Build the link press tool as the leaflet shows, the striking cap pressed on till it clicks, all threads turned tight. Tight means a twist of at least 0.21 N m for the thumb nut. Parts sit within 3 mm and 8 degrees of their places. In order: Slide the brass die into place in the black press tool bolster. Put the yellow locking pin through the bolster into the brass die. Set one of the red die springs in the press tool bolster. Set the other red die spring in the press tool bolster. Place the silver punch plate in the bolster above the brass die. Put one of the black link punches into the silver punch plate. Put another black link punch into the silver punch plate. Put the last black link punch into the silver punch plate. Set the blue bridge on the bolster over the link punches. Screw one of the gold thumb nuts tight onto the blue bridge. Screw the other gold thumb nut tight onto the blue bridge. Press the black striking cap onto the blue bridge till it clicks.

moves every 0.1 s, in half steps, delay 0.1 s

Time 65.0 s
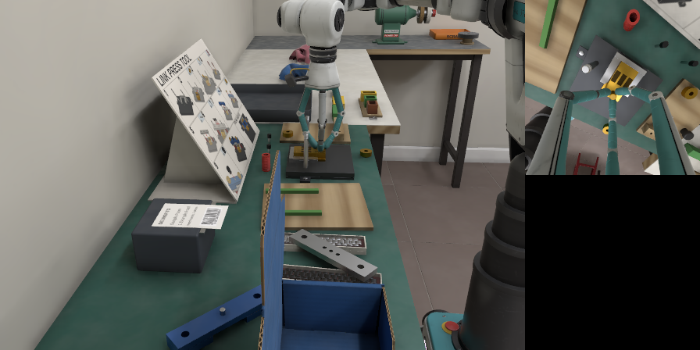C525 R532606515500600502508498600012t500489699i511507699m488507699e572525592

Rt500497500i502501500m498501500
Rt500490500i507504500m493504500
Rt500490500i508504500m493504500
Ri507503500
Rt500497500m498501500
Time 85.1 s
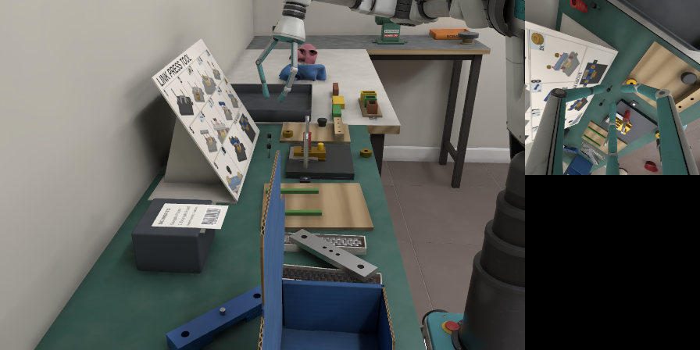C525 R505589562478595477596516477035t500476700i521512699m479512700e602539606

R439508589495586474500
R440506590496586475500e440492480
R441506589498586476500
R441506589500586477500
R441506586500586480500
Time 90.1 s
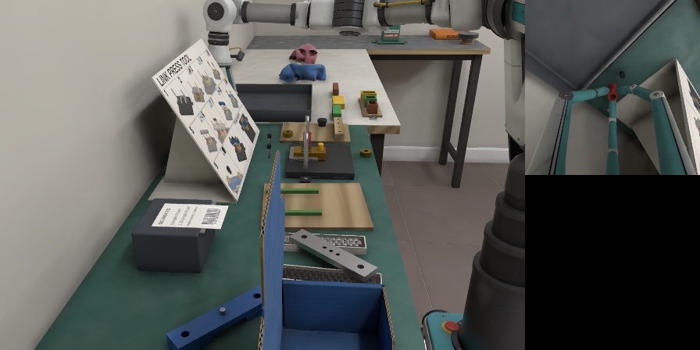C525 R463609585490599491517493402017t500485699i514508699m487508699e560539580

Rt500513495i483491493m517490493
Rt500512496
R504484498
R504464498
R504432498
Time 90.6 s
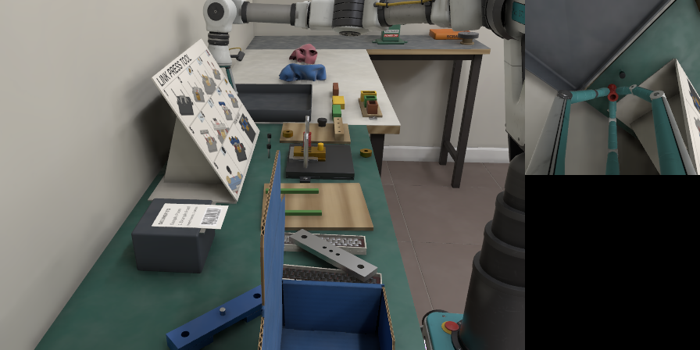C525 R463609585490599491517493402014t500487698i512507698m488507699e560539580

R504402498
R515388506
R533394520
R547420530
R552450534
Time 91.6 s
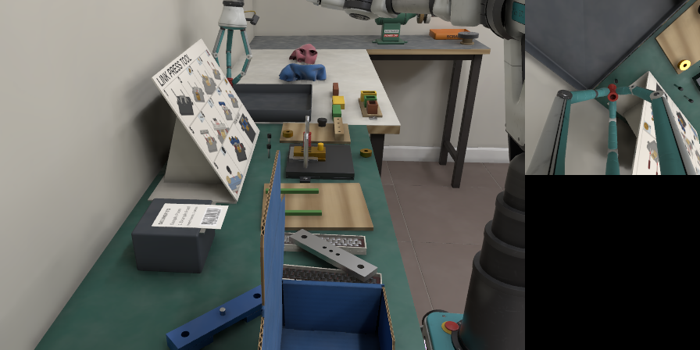C525 R477585593491599490520492402014t500487698i512507698m488507699e573531593

R565488439504462498500
R556488415502456497500
R547486400502452497500
R544486398501452498500
R543486395501452498500t500511497i484493494m517489493
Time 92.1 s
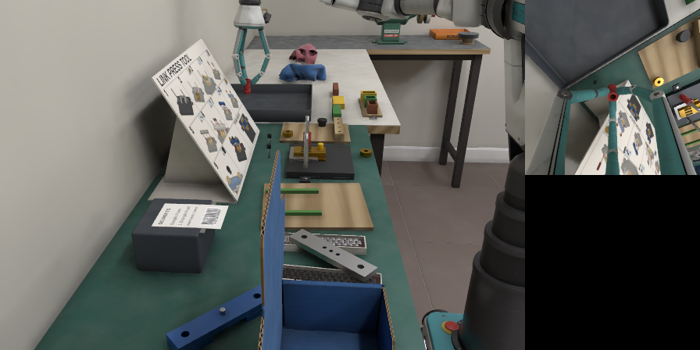C525 R490583580494599491547495412014t500487698i512507698m488507699e580533597

R543488395501452498500
R543488395501452498500
R543488395500452497500
R543486395500452497500
R544486398500452497500
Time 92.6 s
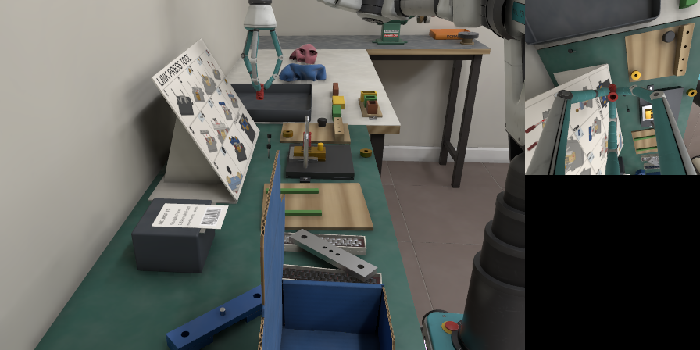C525 R499581558498600491574495433014t500487698i512507698m488507699e579534596

R544486398500452497500e481490488
R544486398498452499500e481482488
R543486395498452499500e476484485
R543486395497452498500e473482480
R543488395497452498500e471480478
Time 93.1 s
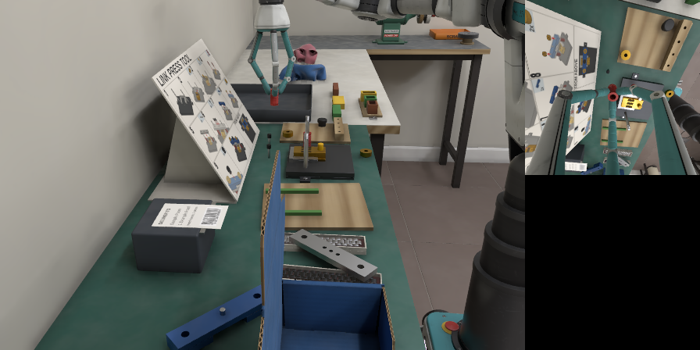C525 R508579536502600491593494463014t500487698i512507698m488507699e573531593

R544488398497452498500e470482477
R545488396497452498500
R544488398497452498500e461490466
R542486397497452498500e462480467
R541492405496456499500e465480466
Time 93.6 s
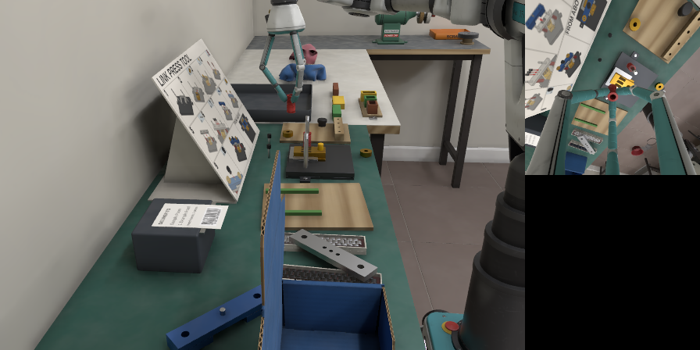C525 R517577515507599491600492498014t500487698i512507698m488507699e565527586

R535502419496462499500
R526516442497474498500
R515528466498484499500i484492494m518491493
R508530483
R505522494
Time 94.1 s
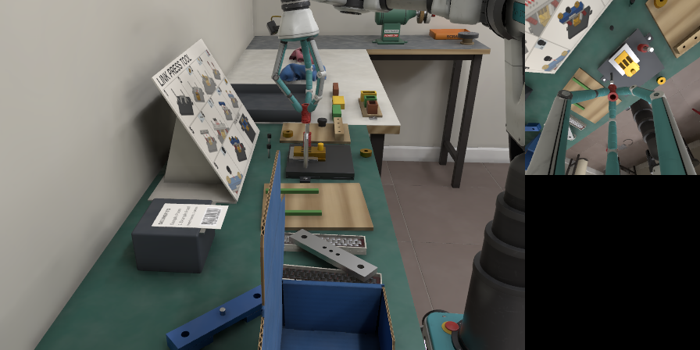C525 R522580501510599491598492520014t500487698i512507699m488507699e560528581

hold
hold
R501500498
hold
hold
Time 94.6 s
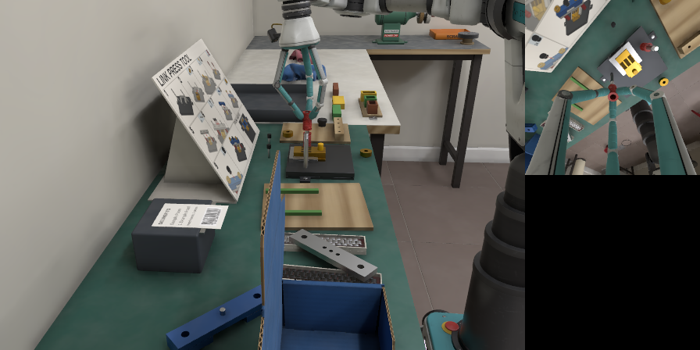C525 R523582501510599491598492521014t500487698i512507699m488508699e560528581

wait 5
R501498498
hold
hold
R500502497503500502500
R500506497506500502500
R501510496506500502500
R501512496
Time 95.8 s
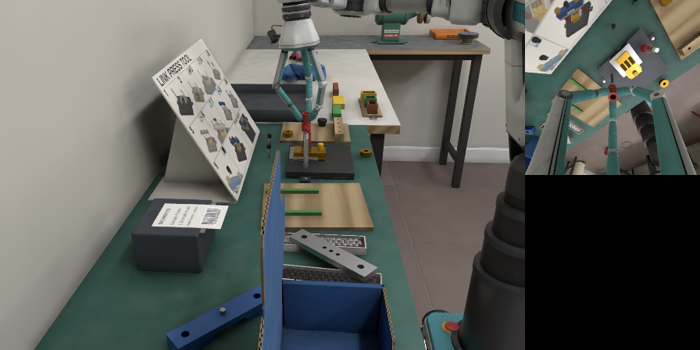C525 R522583501509599493598492520014t500487698i512507699m488508699e560528581

R502516497
R501522498
R501530498
R501538498
R502542497t499510497i483492493m517489493
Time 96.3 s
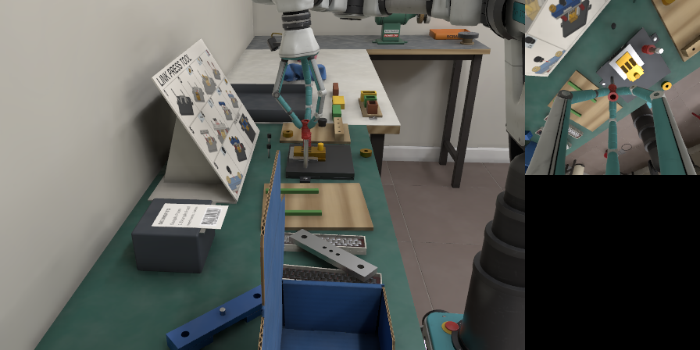C525 R522589501509599494598492520014t500487698i512507699m488508699e560531581

R502544497
R502544497
R502546497
R501546498
R501544498
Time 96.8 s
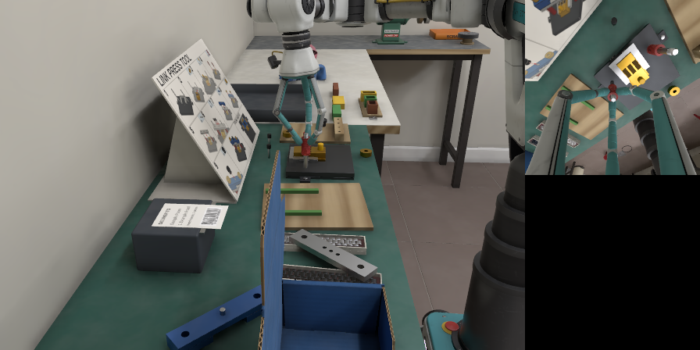C525 R522599501509599494598492520014t500487699i512507698m488507699e561536581

R501540498
R501532498
R502520497
hold
Rt499510497i484492494m518491493
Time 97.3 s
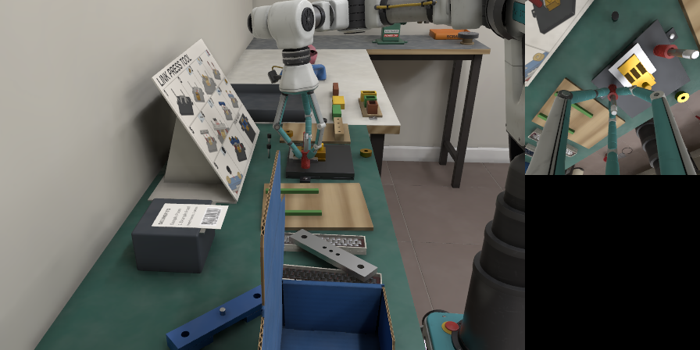C525 R522605501509599494598492520014t500487699i511507698m488507699e561539581

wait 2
R501498498t500505498i492496497m509495496
Rt500499500i499500500m500499500
Ri501500500m499500500
Rt500499500i501501500m499501500
Rt500498500i502501500m499501500
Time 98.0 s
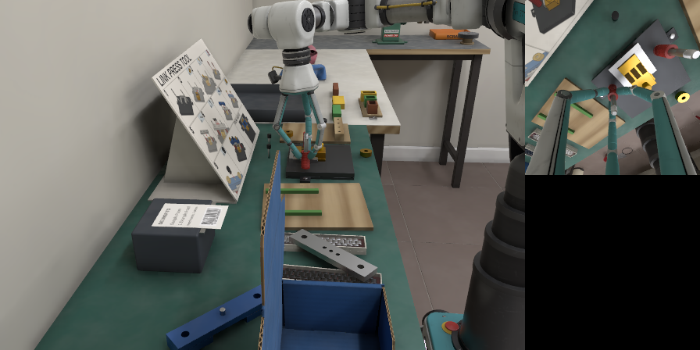C525 R522605501509599494598492520019t500485699i513508699m486508699e561539581

Rt500497500i502501500m498501500
Rt500491500i508504500m493504500
Rt500486500i512507500m488507500
Rt500483501i516509501m485509500
Rt500487501i512507501m488507500
hold
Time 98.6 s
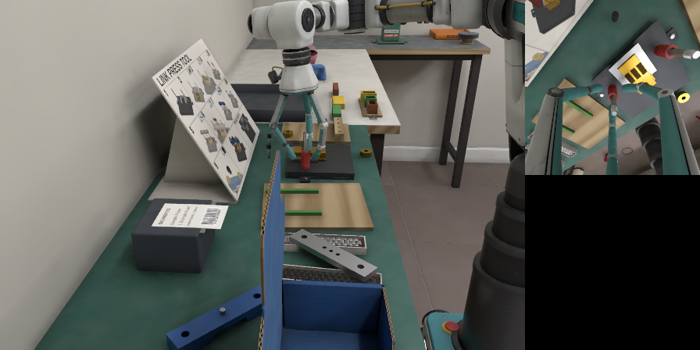C525 R522605501509599494598492520054t500466699i529517699m471517699e561539581

Rt500497500
Ri501500500
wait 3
R504488495
R506470492
R518462476
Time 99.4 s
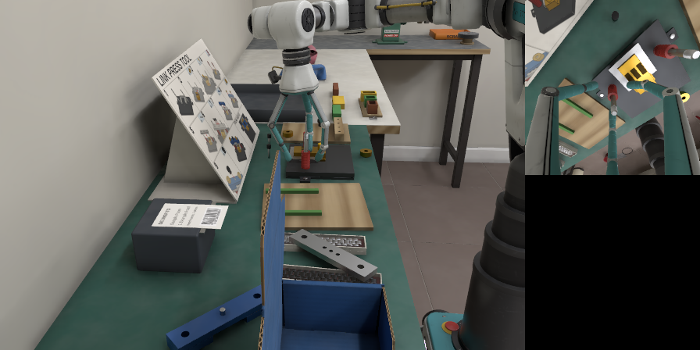C525 R522604501509599494598492520064t500462700i533519700m467519699e561538581

R536470452
R552484424
R561492398502496501500
R555494379502490501500
R539496364500484503500e433498403
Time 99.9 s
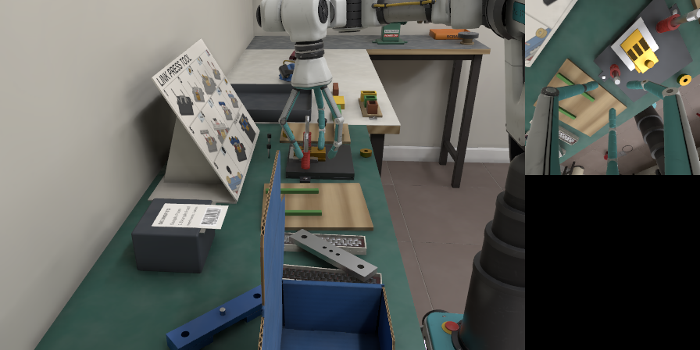C525 R531600488509599494597493521064t500461700i533519700m467519699e553538572

R518496359501476506500
R500496356501472506500
R493498355500468507500
R489498354500468507500
R488498356501468508500
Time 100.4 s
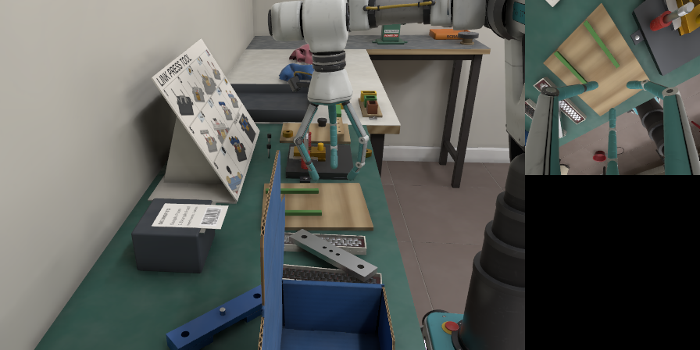C525 R532600455506600497591496541064t500461700i533519700m467519699e539536545

R488496356501468508500
R488496356501466508500
R488496356501466508500
R488500369502470507500
R492508390501476506500
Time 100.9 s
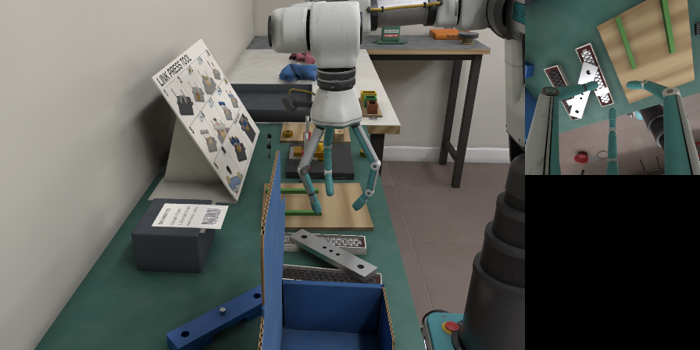C525 R529600428502600499580499560064t500461700i533519700m467519699e534533514

R496520422499484504500
R498534456499490504500
R499534482
R499524494
R501510498
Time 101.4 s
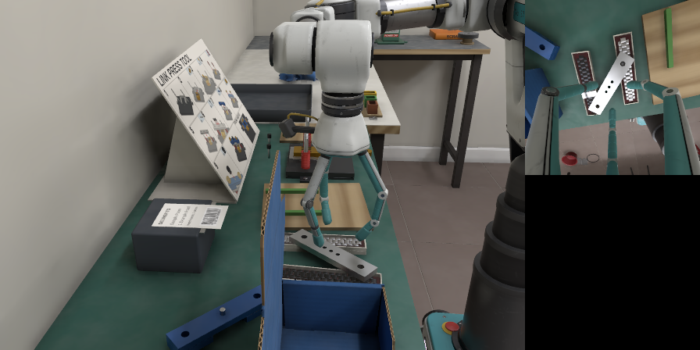C525 R527605415500600500574500568064t500461700i533519700m467519699e535535504

hold
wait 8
R503500500
hold
hold
R504512498502500501500
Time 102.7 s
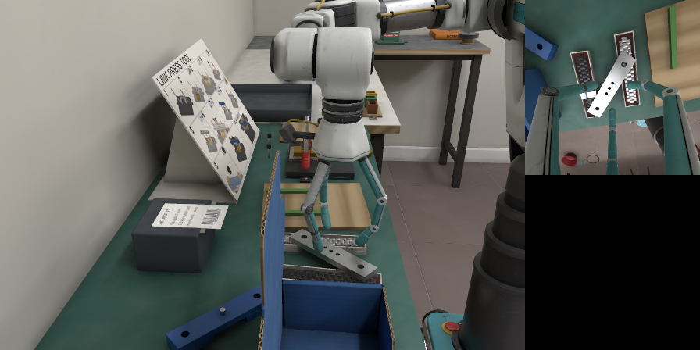C525 R527606415499600500574501568064t500461700i533519700m467519699e535535504

R505524496506500502500
R506536495
R504536495
R502526497
hold
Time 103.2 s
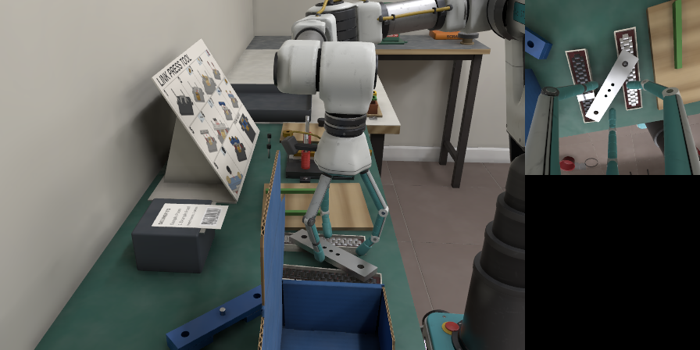C525 R528612415499600502574499568064t500461700i533519700m467519699e536538502

hold
hold
Rt500506500i495497500m505497500
R500502500499500502500t500512500i490495500m510495500
Rt500512500i490494500m510494500
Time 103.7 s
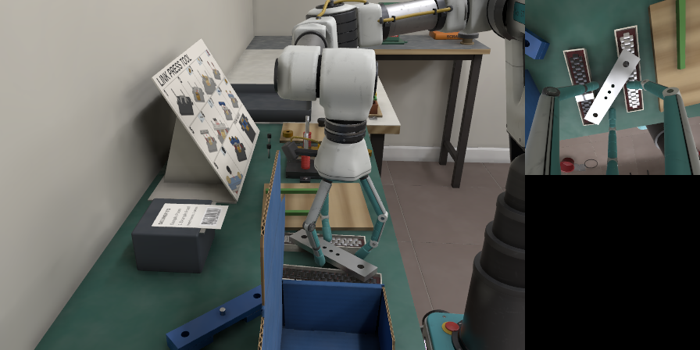C525 R528612415498600503574499568054t500468700i531518699m472516699e536538502

Rt500506500i490494500m509495500
R504502498498500503500t500502499i499499500m501498500
Rt500509497i493496498m508493497
R503504500495500504500t500516495i485491496m516488494
R503504500495500504500t500520494i479488494m520485492
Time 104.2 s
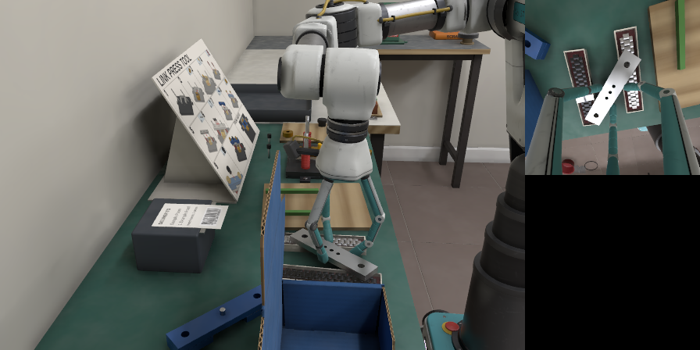C525 R528613415496600502573501568041t500473699i524515698m480515699e536538503

R503502500494500505500i483488495m516485494
R506502499t500521494i489488496m511483495
R504502498495500504500t500519495i493488498m509482496
R504498498i494487498m508482495
R502482497t500520495m507481495
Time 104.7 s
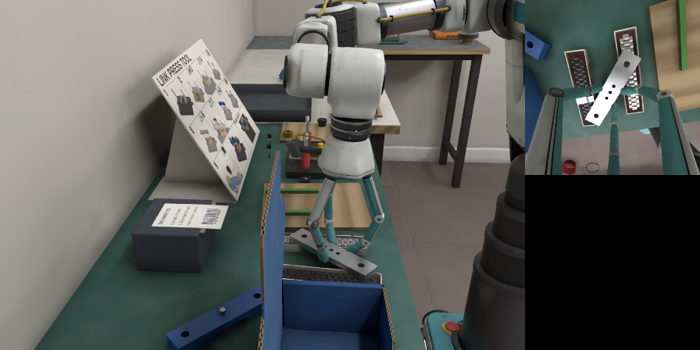C525 R528613415494600499573506568033t500472699i517513697m485514698e535538505

R501458498
R500426510499502502500i495487497m507481495
R501404528500506500500i488489495m515488494
R503406560500514500500
R500426590500522500500
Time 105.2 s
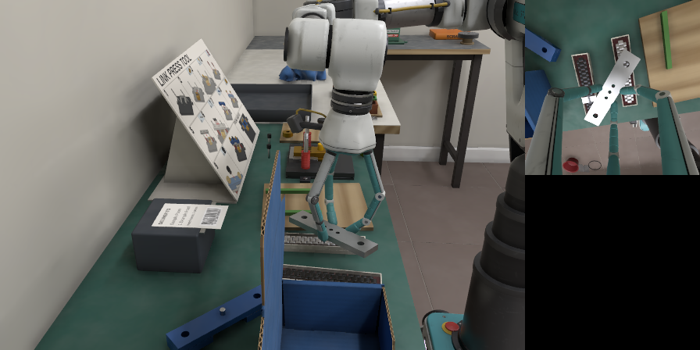C525 R528600419493600498575506565030t500472699i514513697m489514697e535531510

R498450616501530498500i491489496m508486496
R498464630501532498500i492488496m506486496
R500474634502534497500
R501476636501534498500m505485496
R500476634501534498500
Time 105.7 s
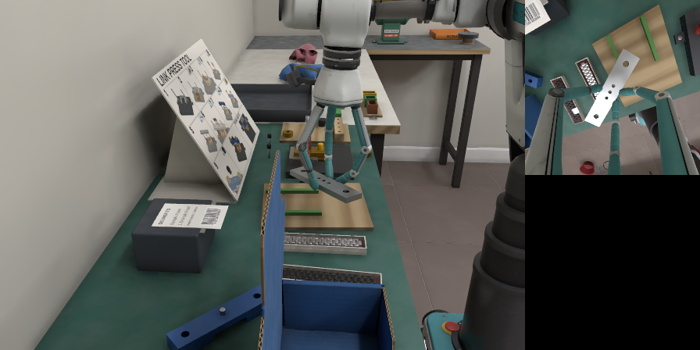C525 R527592446494600500588505546029t500472699i514513697m490513697e536528535

R500476634501534498500i493487496m505484496
R498478636502534497500
R500478634504534498500t500521494i494487496m505483496
R500476634504534498500
R498476633503534500500
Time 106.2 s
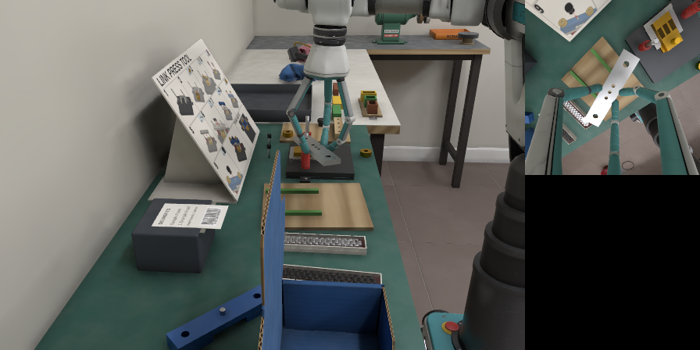C525 R527588476495600502597504523029t500472699i513513697m489513697e546527561

R498476633503534500500i495486497m504483496
R498478633503534500500i491490496m510488495
R500478630503532500500
R500480624503530500500
R499488604503526500500
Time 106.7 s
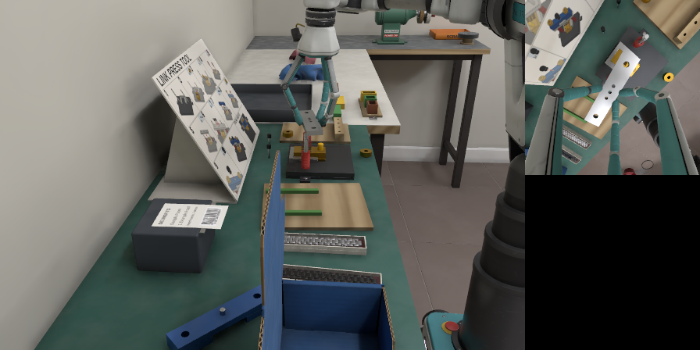C525 R526584504496600503600504499029t500472699i512514697m490514697e562526583

R501502578503520500500
R501518546503512500500
R500528520
R502524504
R501514498
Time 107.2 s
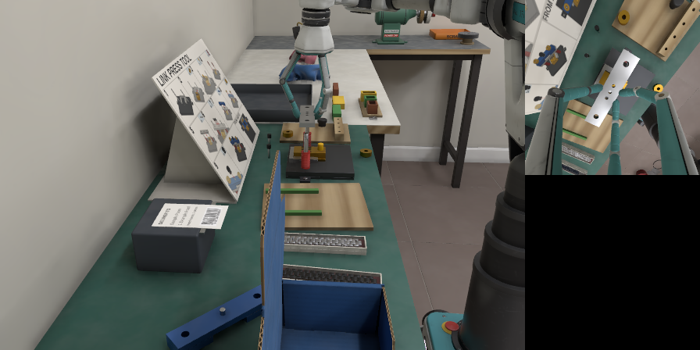C525 R526588515497600505599503490029t500472699i512514697m490514697e569528589

hold
hold
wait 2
Ri492488496m508486496
hold
hold
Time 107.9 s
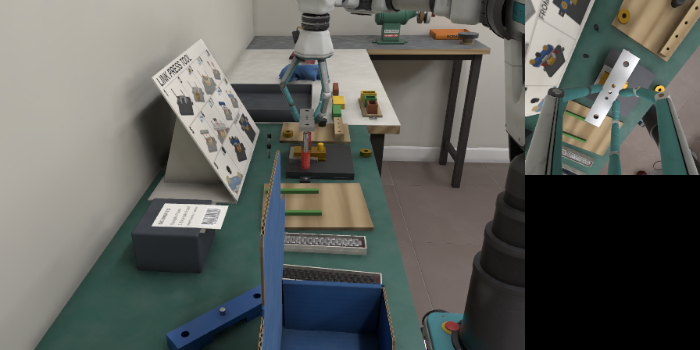C525 R526589515497600505599503490029t500472699i512513697m490514697e569528589

hold
hold
R502494497
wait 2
R502496494506504502500m508485495
R502500491509504504500
R502504491509504504500
R502510494506502502500
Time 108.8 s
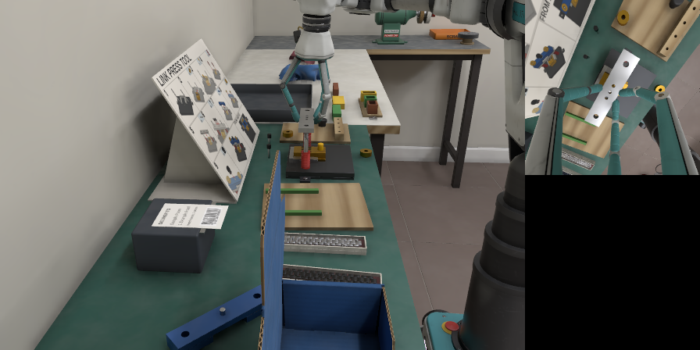C525 R526590515496600509599505488029t500472699i512513697m490513697e567528588

R502514497
R504518498
R502522497
R501528498
R501532498
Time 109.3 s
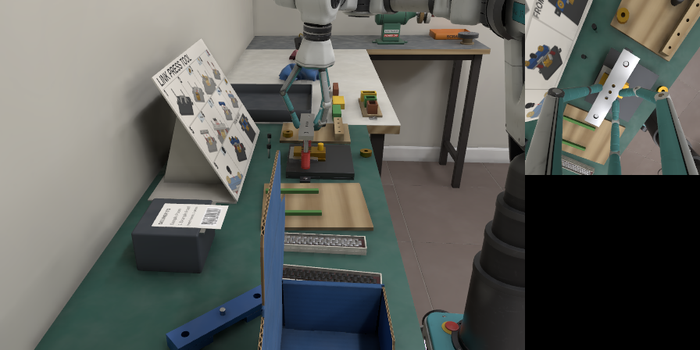C525 R526595515496599510599505488029t500472699i512513697m490513697e566530587

R501534498
R502530497
R502526497
hold
R502506497m507484495
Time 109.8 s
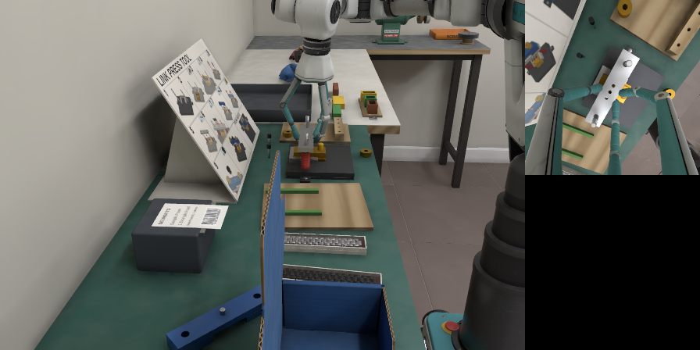C525 R526601515496599510599505488029t500472699i512513697m490513697e567533587

hold
hold
hold
hold
R501498498t500513496i495492497m505491497
Rt500503499i499498499m501498499
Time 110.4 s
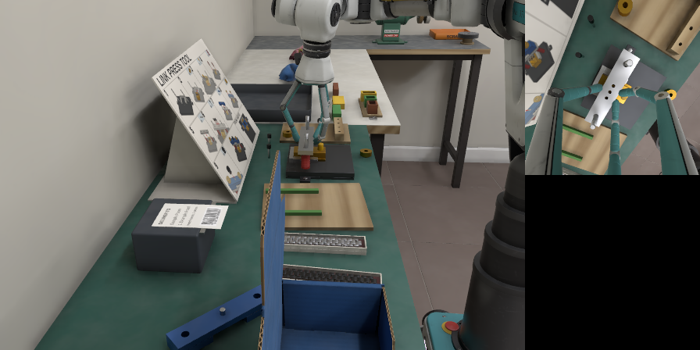C525 R526602515496599510599505488029t500472699i512513696m490514696e567534587

Rt500499500i501500500m499500500
Rt500499500i501501500m499500500
Rt500499500i502501500m498500500
Rt500498500i502501500m498501500
Rt500494500i510503501m489504501
Rt500493500i513503502m481505502
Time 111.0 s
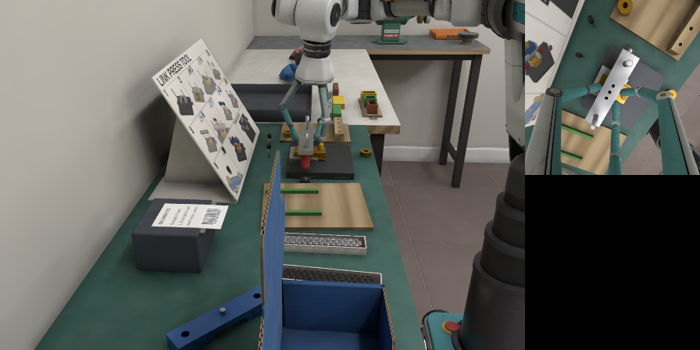C525 R526602515496599510599506488039t500467699i517516697m485516697e567534587

Rt500497500i512502502m485502502
Rt500501500i507501502
Ri504500501m498499501
hold
R502490497
R502474497e502482501
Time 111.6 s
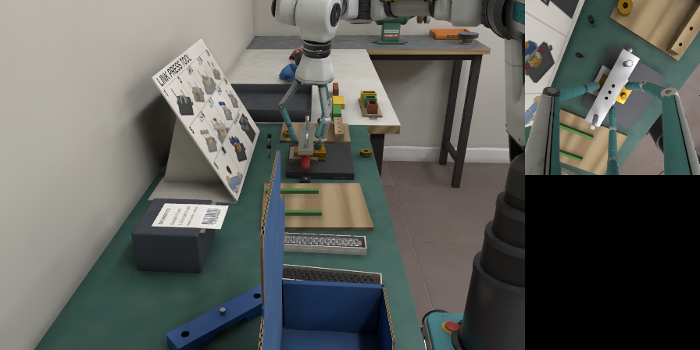C525 R526602515496599510599506488057t500465699i530517699m469518699e567533587

R500452500
R495430506500504500500
R484422521498508499500
R466438542496516499500
R448464563493524500500
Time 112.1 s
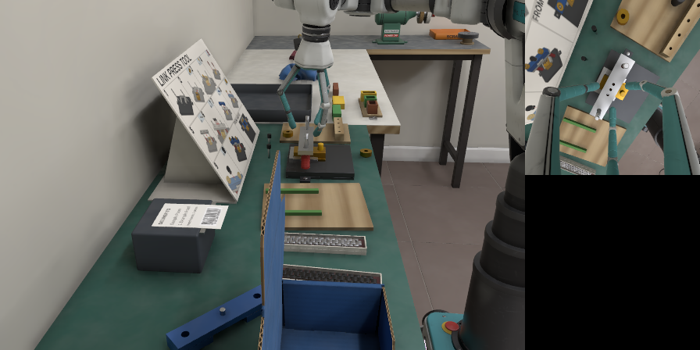C525 R524591517496599509599505485058t500465699i530517699m469518699e568527589

R433494583491530498500
R424514595491534498500
R421524599491536498500
R426530592491534498500
R441540576494528498500
